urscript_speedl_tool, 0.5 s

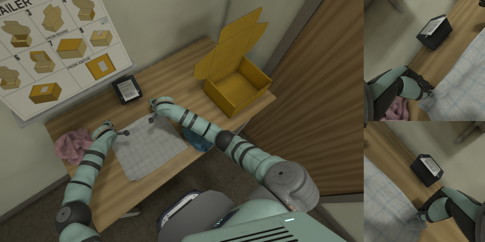R -112 862 459, 0 100 0, -55 0 83, 0, tips 12 31 106, 15 41 105, 4 41 106. L -308 861 339, 0 100 0, 48 0 -88, 0, tips 12 -33 105, 20 -42 106, 2 -42 106. Base. Camera 897, 3 91 42, 100 -3 0

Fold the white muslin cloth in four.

speedl(in_tool([0.002, 0.032, 0.004, 0.00, 0.00, 0.00]), a=5) # right
rq_move(188) # right
set_thumb([-0.004, -0.056, 0.011]) # right
set_index([0.004, 0.056, 0.011]) # right
set_middle([-0.001, 0.040, 0.003]) # right
speedl(in_tool([-0.005, -0.037, 0.007, 0.01, 0.00, -0.02]), a=5) # left
rq_move(184) # left
set_thumb([-0.003, 0.057, 0.010]) # left
set_index([0.002, -0.051, 0.008]) # left
set_middle([-0.001, -0.047, 0.006]) # left
set_base([0.000, 0.000, 0.000])
